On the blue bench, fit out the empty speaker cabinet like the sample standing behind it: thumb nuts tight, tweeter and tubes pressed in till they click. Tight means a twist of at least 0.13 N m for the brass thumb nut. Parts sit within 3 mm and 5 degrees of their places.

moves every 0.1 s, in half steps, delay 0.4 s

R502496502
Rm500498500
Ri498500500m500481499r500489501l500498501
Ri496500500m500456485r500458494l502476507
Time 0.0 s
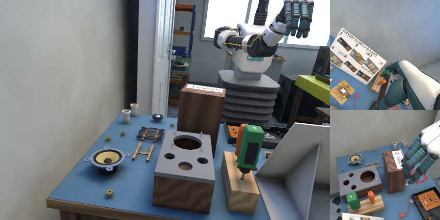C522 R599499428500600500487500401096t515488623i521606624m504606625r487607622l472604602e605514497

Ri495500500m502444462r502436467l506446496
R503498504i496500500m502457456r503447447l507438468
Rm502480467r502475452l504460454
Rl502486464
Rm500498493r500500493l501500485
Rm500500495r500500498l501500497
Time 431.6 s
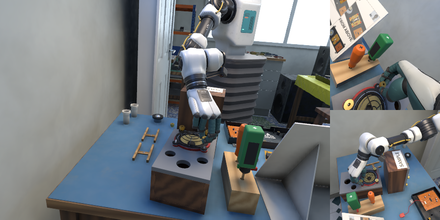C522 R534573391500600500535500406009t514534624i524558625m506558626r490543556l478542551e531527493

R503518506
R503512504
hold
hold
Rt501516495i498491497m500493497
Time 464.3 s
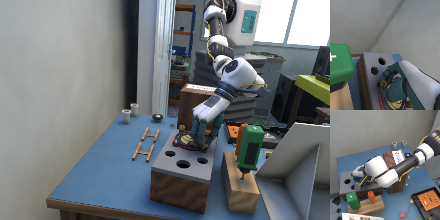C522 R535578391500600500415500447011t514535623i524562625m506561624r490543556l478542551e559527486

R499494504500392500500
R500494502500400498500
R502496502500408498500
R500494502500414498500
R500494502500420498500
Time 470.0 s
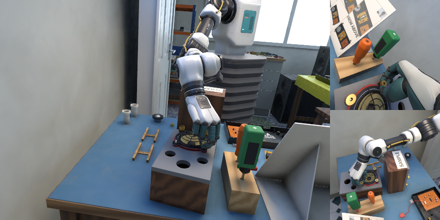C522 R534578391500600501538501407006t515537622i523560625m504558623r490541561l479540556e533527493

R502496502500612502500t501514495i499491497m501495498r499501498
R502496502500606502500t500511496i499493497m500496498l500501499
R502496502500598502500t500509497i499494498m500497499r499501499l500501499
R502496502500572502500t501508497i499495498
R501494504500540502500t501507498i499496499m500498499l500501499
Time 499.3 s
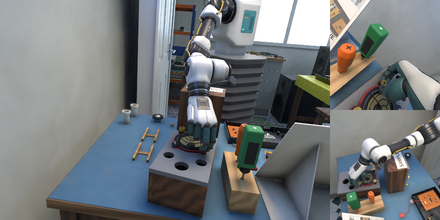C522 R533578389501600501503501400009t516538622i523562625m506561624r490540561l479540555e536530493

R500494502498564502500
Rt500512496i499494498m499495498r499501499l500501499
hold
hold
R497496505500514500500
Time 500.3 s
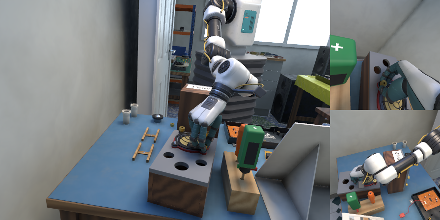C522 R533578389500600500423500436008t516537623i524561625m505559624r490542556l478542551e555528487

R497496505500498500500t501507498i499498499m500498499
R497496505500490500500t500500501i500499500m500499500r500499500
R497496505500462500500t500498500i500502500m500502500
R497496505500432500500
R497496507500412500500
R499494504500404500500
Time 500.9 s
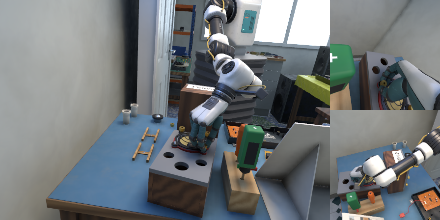C522 R534578389500600500418500443009t516536623i524561625m505559624r490543556l478542551e558525484

R501494504498402498500
R500494502498402498500
R501494504498406498500t497500500i500498500
R498494502498410500500m500499500
R500494502498432500500t495498501i500498500
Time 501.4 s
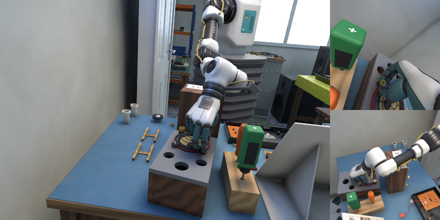C522 R533579389500600501456501410013t517534623i524564625m505561624r490542556l478542551e546533492

R500494502498462498500i500498499
R501494504t495498501
Rt495497500
Rt494497500
Ri499499500
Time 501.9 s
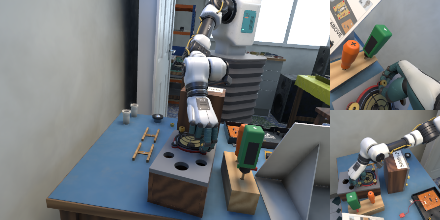C522 R533579389500600501525501403011t518536623i524563625m505561624r490542556l478542551e535528491

Rt494496501m500499499
hold
Rt497496501i499501500m501501500r500498510l501497508
R499496504498500502500t499503500i499498500m501498500r500499508l501498507
R501496504500508502500t500509497i499495498m501495498r500500504l501499503
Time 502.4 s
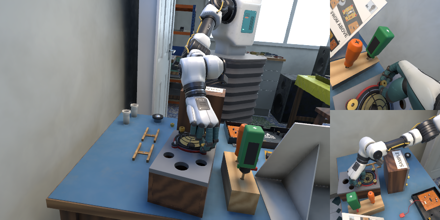C522 R533578389501600500530500405011t516536622i524562624m505561624r490542556l478542551e535527491

R501496504500534500500t500511496i499493498m500493498r500500497l501501498
R503496504500562500500t500511496i499492498m500493498r500500497
R503496504498582500500t500508498i499494499m499494499r500500497l500500498
R503496504498594502500t500510497i499493498m499494498r500501497l500500498
R502496502498602502500t500511496l500500498
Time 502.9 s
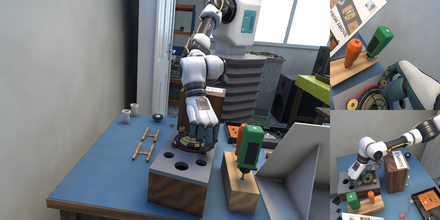C522 R533578389500600500528500404010t517537623i523562625m506561624r490540563l479540557e535527491

R502496502500608502500t500513496i499492498m500494498r500501497l500501498
R502496502500600500500l500501498
R500494502498564500500
hold
R499496504500504502500t501512495i499495498r500502499l500501499
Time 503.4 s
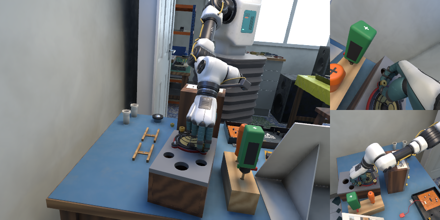C522 R533578389500600500465500406008t517537623i524561625m505559624r490541558l479540553e544533493

Rt501511496m500495498
Rt501510496i499496498m500496498
Rt501512496i499495498
R499496504500510500500t501514495i498494498m500494497
R498496502500526500500
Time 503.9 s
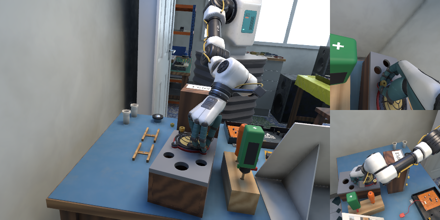C522 R533578389500600500427500432008t516536623i524560625m506559625r490542556l478541551e555529487

R498496502500528500500t502514495
hold
R499496504
hold
hold
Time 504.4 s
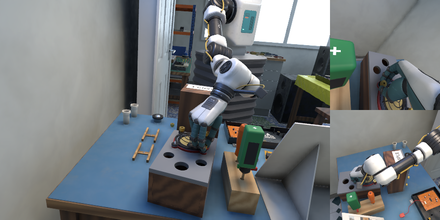C522 R533578389500600500420500440008t516536623i524560625m506559624r490543556l478542551e557527486

R499496504500498500500t501510497i499496499m500496499
R499496504500492500500t500502500i500499500m500499500
R499496504500466500500t500498500i500501500m500502500
R499496504500436500500t500498500i500502500
R499496504498414498500m500502500
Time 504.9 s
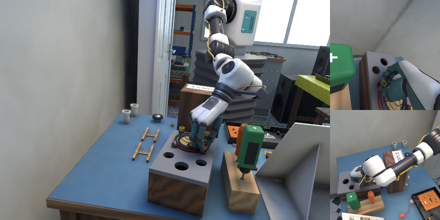C522 R533578389500600500418500443008t517536623i523560625m506559624r490543556l478542551e558525484

R499496504498406498500
R501494504498404498500
R503494504500402500500
R501494504500406500500t498500500
R498494502500410500500
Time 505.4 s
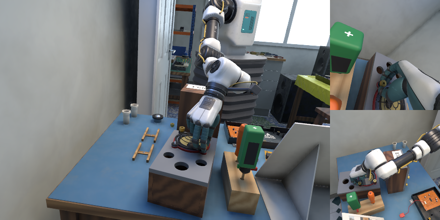C522 R533579389500600500448500414014t517533624i524563625m506561624r490543556l478542551e550531490

R500494502498430498500t496498500
R501494504498460498500t495497500
R501496504498486498500m500500499
Rt495497500i500498499
Rt495497501i500498500
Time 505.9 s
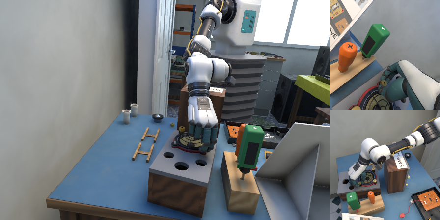C522 R533578389499600501520501402012t519536623i524563625m506561625r490543556l478542551e536529492

Rt495493502i500497501m501502501r500497510l501497509
Rt497494502
R499496504500508500500t498498501i500501500m500500501
R497498507500534500500t498505499i499498499m500496499r500500501l500500501
R499498506500560502500t499511496i499495497m499493497r500500497l501500497
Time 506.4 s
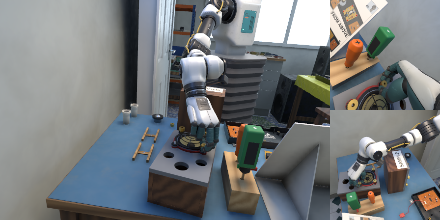C522 R533578389500600500530500405012t518535623i524562625m506562624r490543556l478542551e535527491

R501498506500580502500t499511496i499493497
R503496504500592500500t499511496i499491497m500492497r500500497
R502496502500600500500r500500497l500500498
R500494502500608500500t501510497l500500498
R500494502500602502500t501508497i498494498m500495498r500500497l500500498
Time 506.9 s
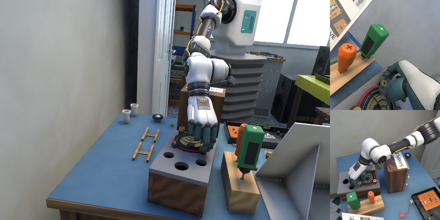C522 R533578389500600500505500400010t517537623i524562625m506562625r490540563l479539557e536530493

R500494502498568502500t501507498i498496499m500497499r500501497l500501498
R501494504498530502500t502507498l500501498
Rl500501498
Rt503509498m499496499r499501498
Rt502511497i499494498m499495498l500501499
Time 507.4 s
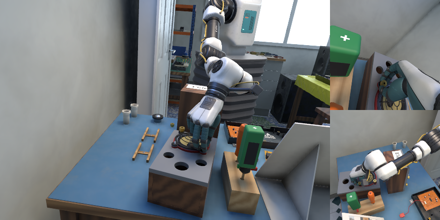C522 R533579389501600501431501427009t516536623i524560625m506560624r490540559l479539554e551531489

R499496504500510502500t502513496i499493498m499494498l500501499
R498496502500524502500r500502499
R498496502500528500500t502513495i498492497m500494497l500501499
Rt502514495
Rm500494498
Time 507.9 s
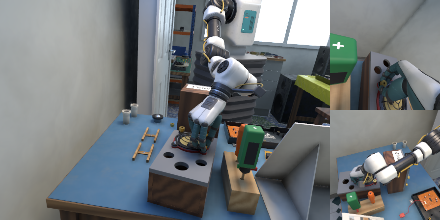C522 R533578389500600500427500432009t517536623i524561625m506560624r490542557l478541552e555529487

hold
hold
R499496504500498500500t502510497i499495499m500497499
R499496504500490500500t500503499i500498499m500499499
R499496504500464500500t500499500i500501500m500501500
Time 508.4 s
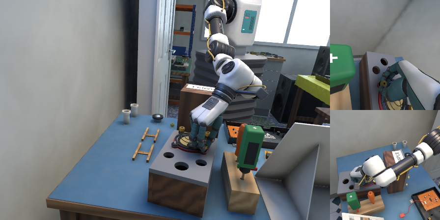C522 R533579389500600500418500443008t516536623i523560625m505559624r490543556l478542551e558525484

R497496505500436500500t500498500i500502500m500503500
R497496507500416500500
R499494504498406500500m500502500
R501494504498402498500
R502494502498402498500
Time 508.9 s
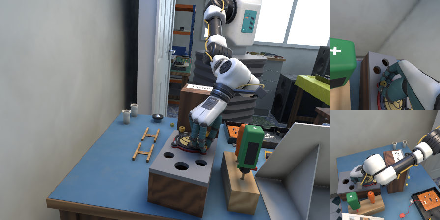C522 R533579389500600500426500432011t517535624i524561625m505559624r490543556l478542551e556527486

R501494504500406500500i499499499
R499494504498410500500t497499500i499499499
R500494502498430498500t496497500
R500494502498458498500t495497501i500499500
Rt495496501
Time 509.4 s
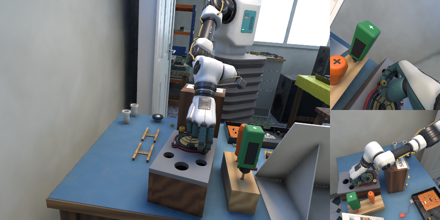C522 R533579389500600501492501400012t519535623i524563625m505562624r490543556l478542551e540532494

Rt495497501
Rt494496501
Rt495494502i501497501m501498501r500497510l501497509
R497496505498500500500t497498500i500501500m501500500
R497496505500508500500t498505499i500498499m501497499r500498507l501498506
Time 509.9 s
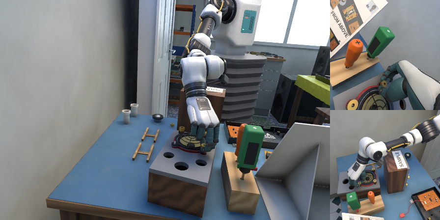C522 R533578389500600500530500405012t518535623i523563625m505562625r490543556l478542551e535527491

R497498505500532500500t498512496i499495498m500495497r500501498l500501498
R499496504500560500500t498512496i499493498m500493497r500500497l501500497
R501496504498580502500t498512496i499493498m499492497r500500497l501501497
R501496504498592502500i499493498r500500497l501501498
R500496502498600502500t500511496l500500498
R500494502500606500500t502511496r500500497l500500498
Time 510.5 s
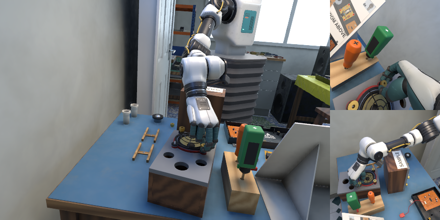C522 R533578389501600501523501403011t518536623i524562625m506562625r490541564l479539558e535528492

R498494502500602502500
R498494502498568502500t504512496r500501497l500501498
hold
hold
Rt506513496i498496499r499501499l500501499
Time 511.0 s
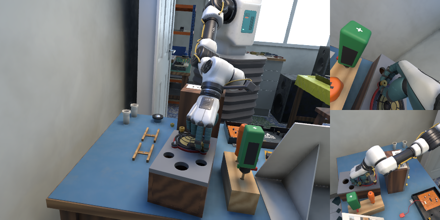C522 R533579389501600500450501413008t515537623i524560625m505560624r490541559l479540554e547532491

hold
R497494505500510500500
R496494503500526500500
R496496503500528500500
Rt506513495i499494498m500495498r500501499
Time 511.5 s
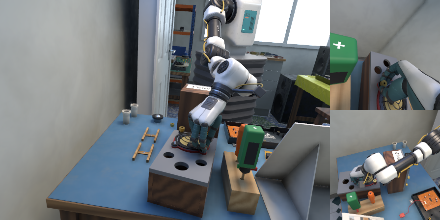C522 R534579389500600500427500432008t515537623i524560625m505560624r490542556l478541552e555529488

hold
hold
R497494505500498500500t504510497i499496499m500497499
R499494504500492500500t501503500i499499500m500499500
R497496505500466500500t500499500i500501500m500502500
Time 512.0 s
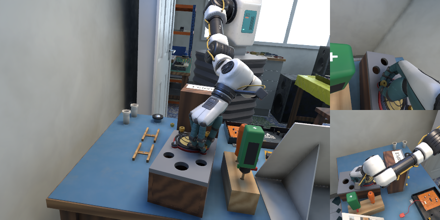C522 R534579389500600500418500443008t516536623i524560625m505559624r490542556l478542551e558525485

R497496505500436500500t500497500i500503500m500503500
R497496505498414500500
R499494504498406500500m500501500
R500494502498402500500
R502494502500400500500r500499501
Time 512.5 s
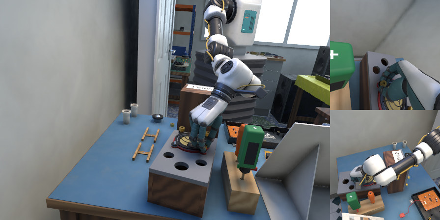C522 R533578389500600500422501437010t516535624i524561625m506560625r490543556l478542551e556527486

R500494502500404498500t497499500i499499500r500499501
R499494504498410498500
R496494503496430499500t495497501
R499494504496458499500t495496501
Rt494495501
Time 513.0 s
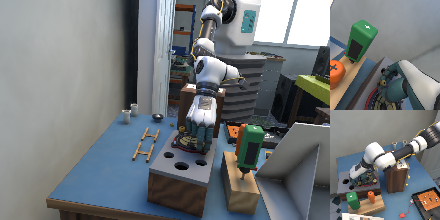C522 R533579389500600501484501401014t519534623i525564625m506562624r490543555l478542551e540532493

Rt494495501
Rt494494501
Rt495493502i500496500m501502501r500498510l501497509
R499496504500500502500t498500500i500498499m501499500r500498509l501498508
R499498504500508502500t499507498i499495498m500495498r500499505l500499504
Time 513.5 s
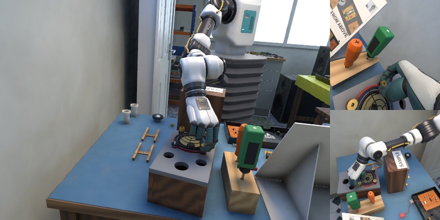C522 R533578389500600500530500405012t518535623i524563625m505562624r490542556l478542551e535527491

R499498504500532502500t500513496i499494498m500493497r500501497l500500498
R501496504498560500500t500512496i499493498r500500497l501500497
R501496504498580500500i499493498m500494498r500500497l501501498
R503496504498592500500i498492498m500494498r500500497l501501498
R500496502498598502500t501511496l500500498
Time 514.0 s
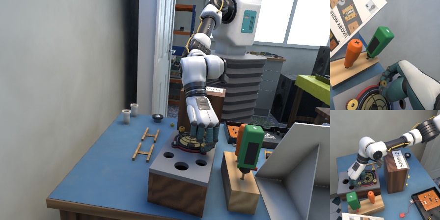C522 R533578389500600501528501404011t517536623i524562625m506562625r490540564l479539558e535527491

R500496500500606502500t503511496r500501497l500500498
R498496502500602502500
R498494502500570502500t505512496i499495498r500501498l500501498
hold
hold
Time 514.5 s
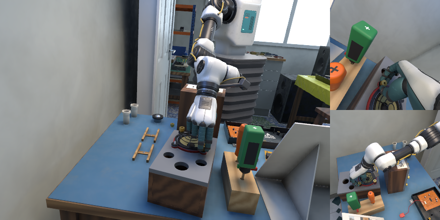C522 R533579389501600500467501406008t514537623i524560625m507561624r490541559l479540554e543533493

Rt507513496r500501499l500501499
hold
R497494505498510500500
R497496505498524500500
R496496503500528500500
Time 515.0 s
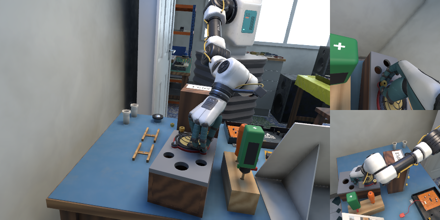C522 R534578389500600501427501432008t514537623i524559624m507561625r490541557l478541552e555528487

Rt507513495i498495498r499501500
hold
hold
Rm499494498
R497494505498498500500t504506498i499498499m500497499
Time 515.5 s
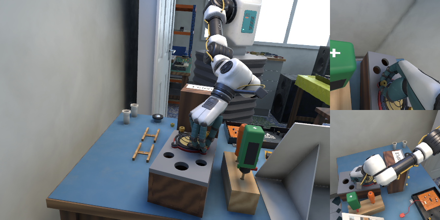C522 R534579389500600500419500441009t515537623i524559624m507561624r490542556l478542551e558526485

R497494505498492500500t499500500i501500500m500501500
R497496505500466500500t498498500i500501500m501503500
R497496505500436500500i500501500m500503500
R497496505500414500500
R499494504498406500500m500500501
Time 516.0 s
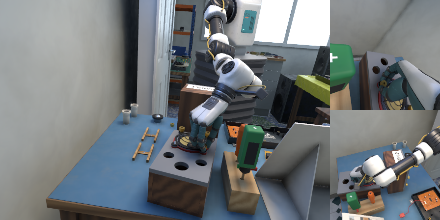C522 R533578389500600500418500443009t517536623i524560624m506560624r489543556l478542551e558525484

R501494504498402498500t499501500m500499500
R503494504498400498500t499499500m500499500r500499502l501499502
R500496502500404500500t498497501i499500500m500501500r500499505l501498505
R498498502500410500500t498496501r500499505l501498506
R500498502498428498500t498495501i499501500r500499505l501499505
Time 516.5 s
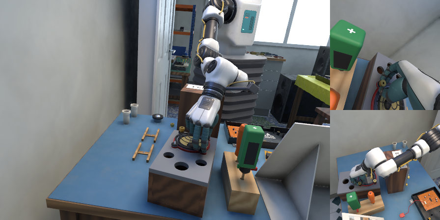C522 R532579389500600501454501411014t516534623i525562625m507563625r490543556l478542551e546533492

Rr500499505l501499504
R503500504498484498500r500499504
Rt499496501
R503502504
hold
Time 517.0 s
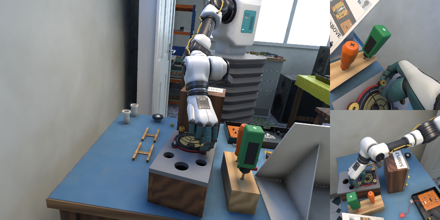C522 R532578389500600501524501403015t516534623i524564625m507564625r490542562l478539557e536527491

hold
hold
hold
R505506503498502500500t499501501i500496500m500496500
R507508503498508500500
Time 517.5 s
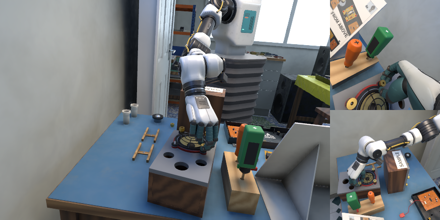C522 R532577389500600501530501405016t516533623i524564625m507564625r490541566l478539559e535526490

R507508503498532500500i500496500
R507508503500558500500t500501500
R507508505500580500500t500500501i499497500
R507508503498592500500t501503499i499497499m500498499
R506506501498600500500t502509498i498494498m499494498r500500498l501501498
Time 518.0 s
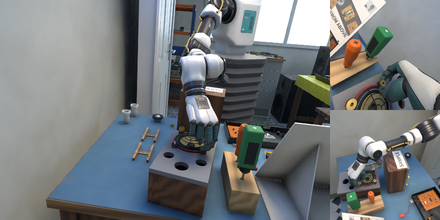C522 R532578389500600500528500404013t515534624i524563625m507562625r490541566l478539559e535526491

R504506501498606500500t501502499i499497499m500497499r500499500l501500500
R504502501498600500500t501506498i499495499m500496499r500500498l501501499
R506496501498568502500t502511496i499493498m500496498r500500497l500500497
Rt502511496i499494498l501500497
Rt502509498m500497499r500500497l501500498
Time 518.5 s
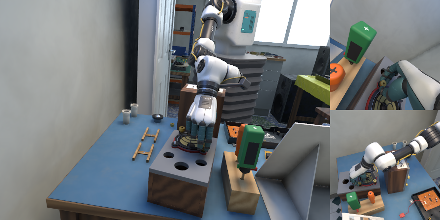C522 R533578389500600501466501406008t514537623i524560625m506559625r490541565l478539559e544533492

Rt501502500i500499500m500500501r500500497l501501498
Rt501501500m500501501l500500498
Rt501500500r500501497l500500498
Ri499500500m500501500r500501499l499501499
R500498502t500501500i500499500r500501500
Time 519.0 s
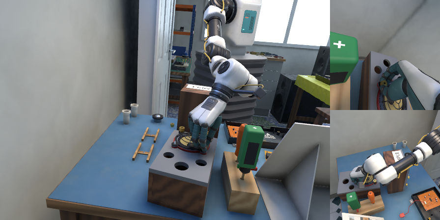C522 R533579389500600500427500432001t515540622i523556624m506555623r490540562l479539556e555528487

Rt500501500r500500501l500501501
Rt500501500r500500502
Rt500500501i499500500r500500502l501499502
Ri500501500r500500503l500499502
R501498504l500499502
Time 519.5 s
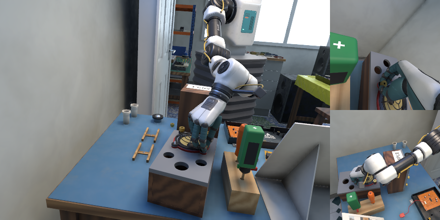C522 R533579389500600500427500432005t516537623i523557625m506557625r490541559l478540554e555528487

Rt500500499i500502500m500501500r500499502
Rt500500499l500500501
Rr500500501l501500501
Rr500500501
Rt500504499i500498500m500499500
